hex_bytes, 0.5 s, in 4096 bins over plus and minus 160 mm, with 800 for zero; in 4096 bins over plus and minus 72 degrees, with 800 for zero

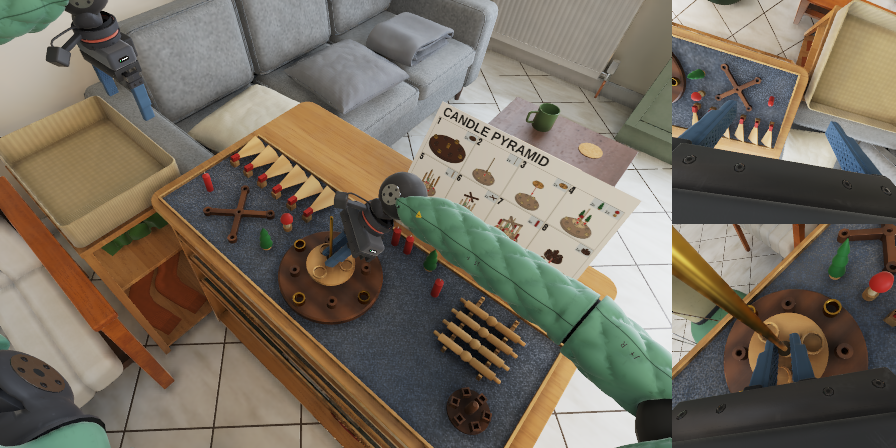R 1 718 470, -63 77 -14, -21 0 98, 16. L -393 486 674, 0 100 0, -77 0 63, 110. Camera 1566, 1 79 61, 100 -2 0

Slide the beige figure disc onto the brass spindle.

800800800800800800FFF81A85B8658197FA818000
